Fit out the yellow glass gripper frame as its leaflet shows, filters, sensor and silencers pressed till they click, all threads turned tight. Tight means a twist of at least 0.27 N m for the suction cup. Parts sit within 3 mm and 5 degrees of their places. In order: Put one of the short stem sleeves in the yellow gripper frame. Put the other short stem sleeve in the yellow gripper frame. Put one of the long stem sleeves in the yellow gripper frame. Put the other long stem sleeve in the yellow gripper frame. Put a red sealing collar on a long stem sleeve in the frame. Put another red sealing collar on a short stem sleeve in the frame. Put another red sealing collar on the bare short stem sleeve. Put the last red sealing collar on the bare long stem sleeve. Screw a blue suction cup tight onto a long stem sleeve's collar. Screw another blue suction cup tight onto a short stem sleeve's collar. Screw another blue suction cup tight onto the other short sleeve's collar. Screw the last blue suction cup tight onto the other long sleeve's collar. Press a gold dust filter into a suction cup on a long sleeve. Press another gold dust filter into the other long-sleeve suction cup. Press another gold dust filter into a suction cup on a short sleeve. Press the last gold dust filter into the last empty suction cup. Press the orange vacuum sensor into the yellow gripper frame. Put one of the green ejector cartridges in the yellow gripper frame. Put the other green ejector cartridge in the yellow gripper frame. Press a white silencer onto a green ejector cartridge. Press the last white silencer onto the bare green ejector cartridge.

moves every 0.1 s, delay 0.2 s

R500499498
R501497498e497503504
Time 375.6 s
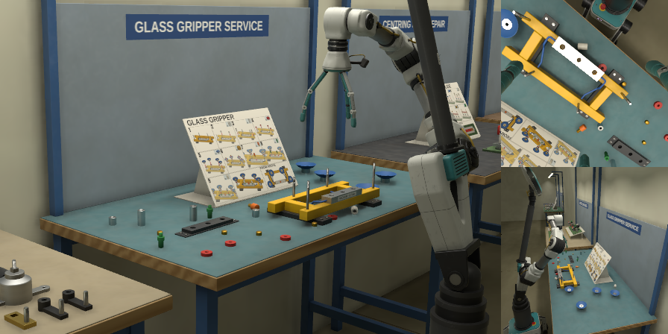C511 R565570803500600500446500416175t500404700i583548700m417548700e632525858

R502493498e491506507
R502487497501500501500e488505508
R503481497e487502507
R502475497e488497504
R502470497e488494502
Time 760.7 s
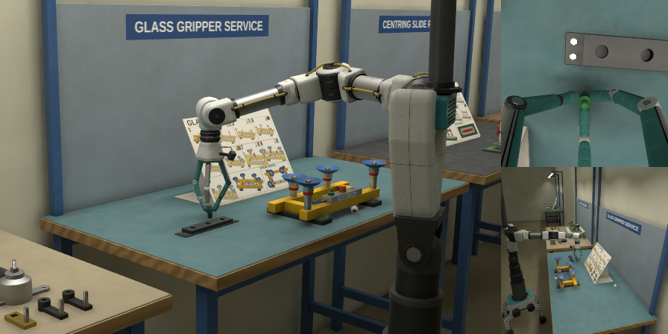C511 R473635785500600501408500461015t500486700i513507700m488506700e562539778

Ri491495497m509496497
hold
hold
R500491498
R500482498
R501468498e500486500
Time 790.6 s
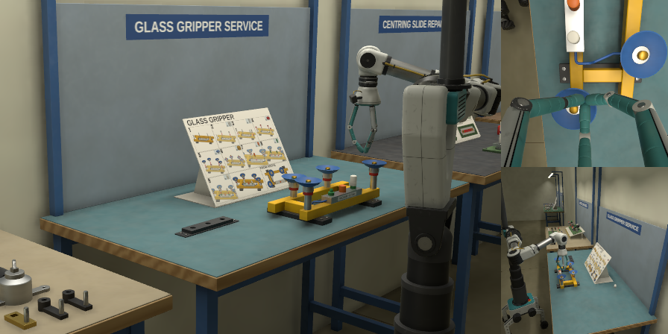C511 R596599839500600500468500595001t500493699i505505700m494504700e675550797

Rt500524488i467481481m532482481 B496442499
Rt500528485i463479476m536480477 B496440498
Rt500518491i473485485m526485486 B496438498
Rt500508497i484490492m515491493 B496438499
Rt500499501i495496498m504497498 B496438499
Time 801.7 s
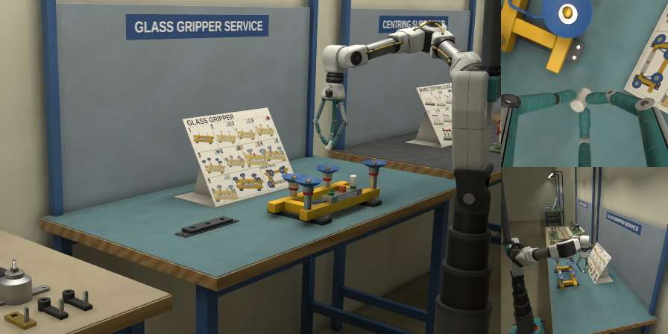C511 R570600873497600494433502574015t500481699i508504698m488507699e661511906

R492503432503501487500e438484463
R492503433503501487500e438489459
R492503433504501487500e439494455
R491503433504501487500t500507498i497498499m507492497e441499452
R491504433503501487500t500506498i499499499m505493497e443504449
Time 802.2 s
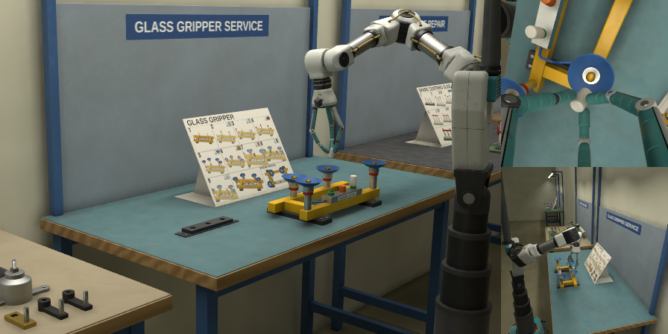C511 R568602845518598500436512576015t500481699i508504698m487507699e632502891

R491504432503502487500e446508446
R492504433503502487500e449512443
R492504433503502487500e453515441
R493507437503501488500
R495513443503501490500
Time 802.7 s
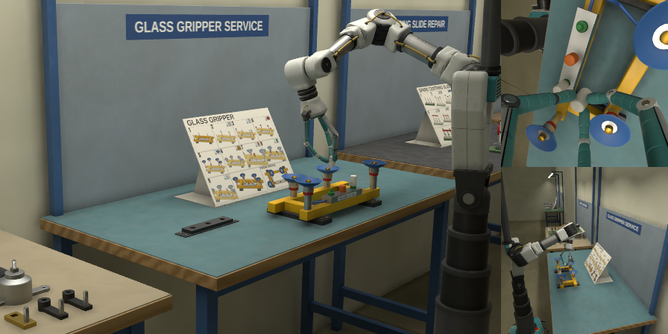C511 R565603816537593504441520578016t500481699i508505698m487507699e607502868

R497519456502500493500
R499521470
R500517484
R501510493
hold
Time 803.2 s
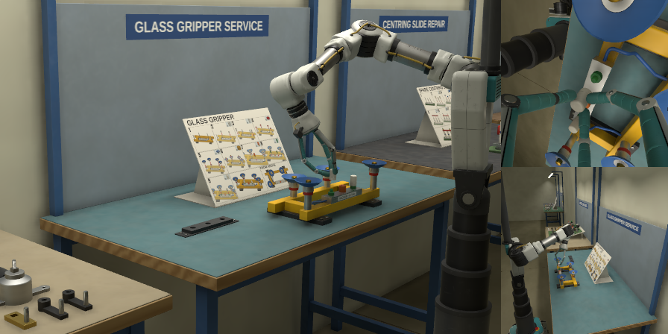C511 R563610797549587507444525579016t500481699i508505698m487507699e592511848

hold
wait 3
R500499499
R499500499
hold
hold
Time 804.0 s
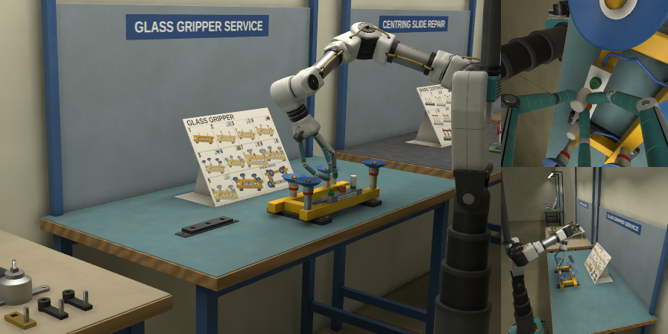C511 R563612796548587507444525579016t500481699i508505698m487507699e591513847

hold
R500503497
R499506497501500501500
R499509497
R499508497
R500508498
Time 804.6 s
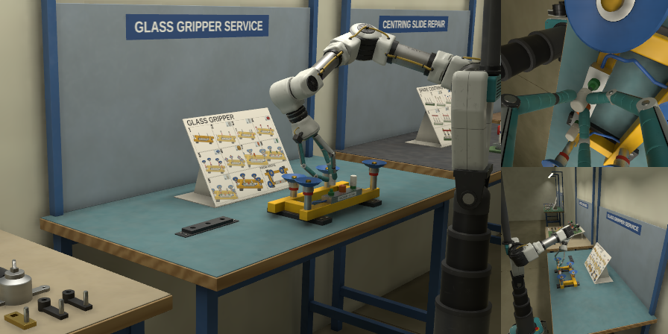C511 R562613796548587507444524579016t500481699i508505698m487507699e591514847

R500507498
R501506498
R501505499
R501503499
hold
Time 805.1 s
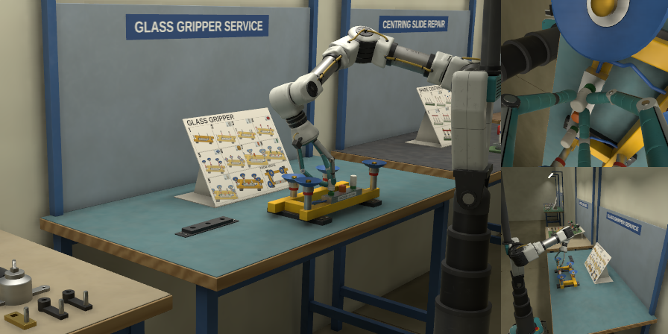C511 R562617795548588507444524579016t500481699i508505698m487507699e590516846

hold
hold
Rt500503499i499499500m503496499
Rt500501500i500500501m500500501
Rt500499500i501501500m499500500
Rt500498500i502501500m499501500
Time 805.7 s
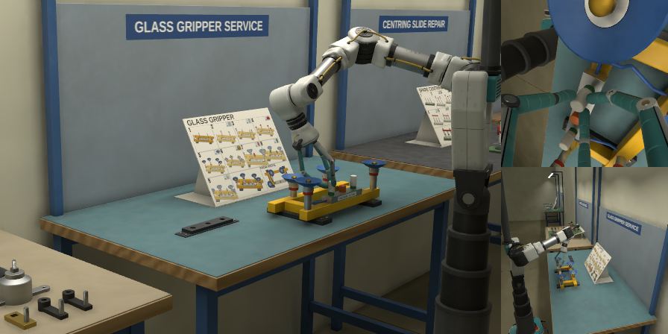C511 R562618795548588507444524579016t500481699i508505698m487507699e590517846

Rt500498500i503501499m498501499
Rt500497500i503501500m497501500
Ri504502500m497502500
Rt500499500i507504501m497502500
R500496499t500501500i507504501m497502500
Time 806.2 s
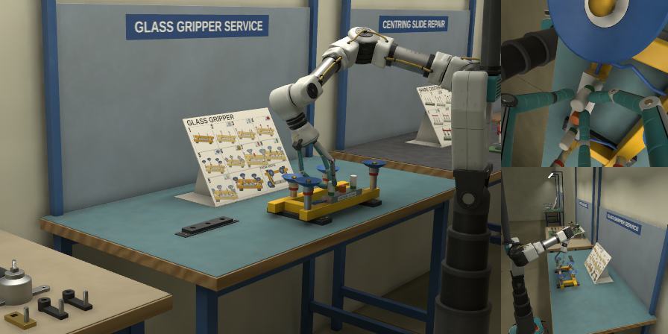C511 R562618795548588507444524579023t500477699i511506698m484509699e590517846

R500489499i505503501
R502483498500500503500e506486504
R504480498499500507500t500500501i501501500e511477509
R506484499498500513500t500503501i496498500m504497500
R508489500497500520500t500504500
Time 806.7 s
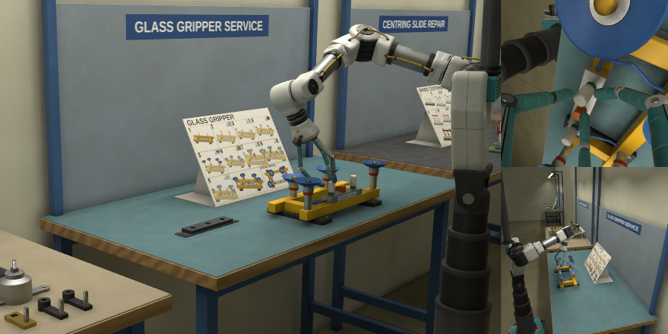C511 R562614795546589507444523579031t500478699i519511700m480511700e591515847

R510495500496500524500t500506500i496498500m504497500
R511498500496500526500t500505500i496498500m505498500
R511500499495500524500t500505500i496498500m505498500
R510501498496500520500t500505500i496498500m505498500
R507501498497500514500t500505500i496498500m504497500
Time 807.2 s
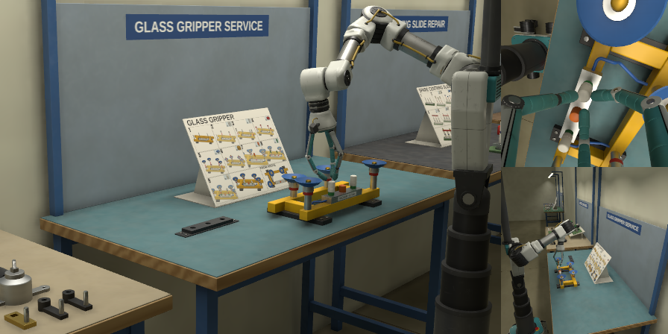C511 R563612796516599504439507579018t500484700i514508699m486508700e601500856

R504500498498500508500t500505500i496498500m504497500e509490505
R501501498t500505500i496497500m504497500
R500503498t500505500i496497500m505498500
R501506499t500505500i496497500m505498500
R501507499t500504500i496498500m504498500
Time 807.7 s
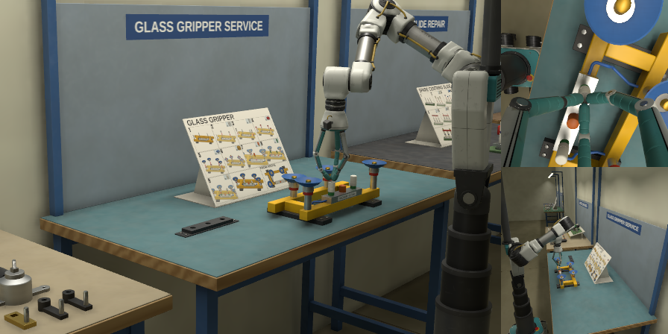C511 R564613795500600500438500579003t500492700i507504699m493504700e608493861

R501509499t500508497i491495496m509494496
R501512499t500522490i474485486m526484486
R500513499t500534482i460477474m541476474
Rt500536481i457475471m543475471
Ri458476472
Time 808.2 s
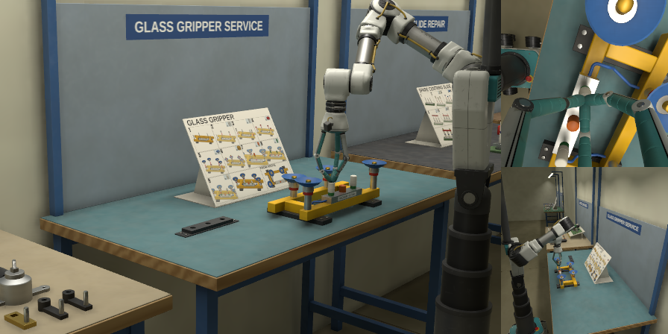C511 R564614795499600500438500579000t500496698i504503698m496503698e607494861

Rm542475473
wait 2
R501501500
R501491500t500533483i459476474
R501474500t500519490i474485484m527484484
R501458499t500490499i503501497m497501497
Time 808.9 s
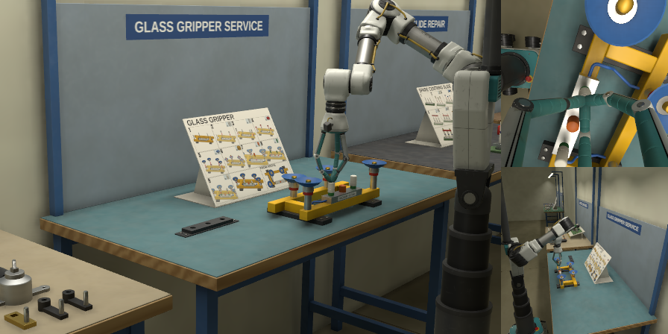C511 R564614795499600500438500579000t500497698i504502698m497502698e607494861

R502449498t500473502i525514501m475514501e520478504
R501450498t500470503i527516502m472516502
R501458498t500477502
R501468498
R501481499
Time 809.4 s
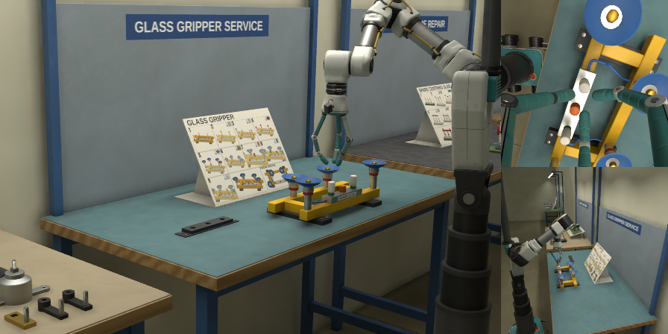C511 R564598795499600500438500579040t500473699i523513699m477513699e614487862

hold
hold
hold
hold
hold
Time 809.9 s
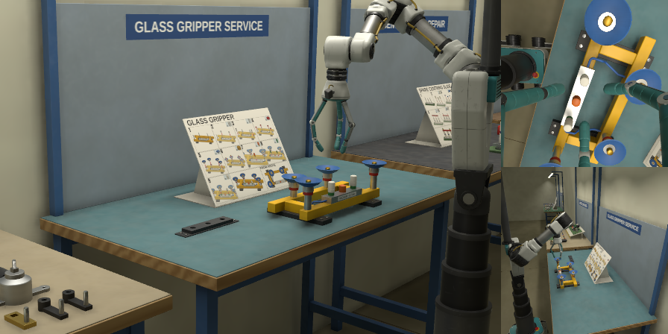C511 R564590795500600500438500579059t500464699i531518699m469518699e616484863

hold
hold
hold
hold
hold
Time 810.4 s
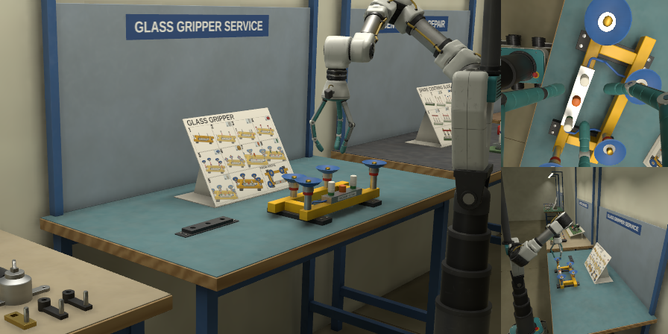C511 R564590795500600500438500579059t500464699i531518699m469518699e616484863

hold
hold
hold
hold
hold
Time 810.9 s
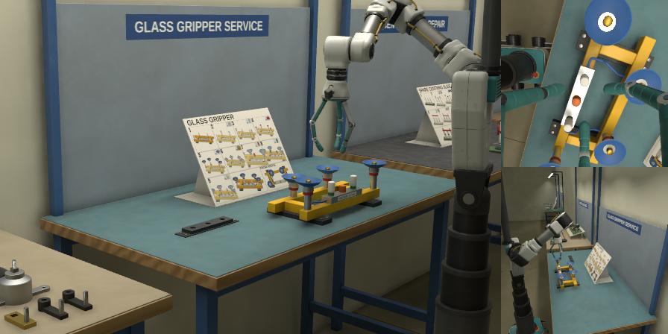C511 R564590795500600500438500579059t500464699i531518699m469518699e616484863

done
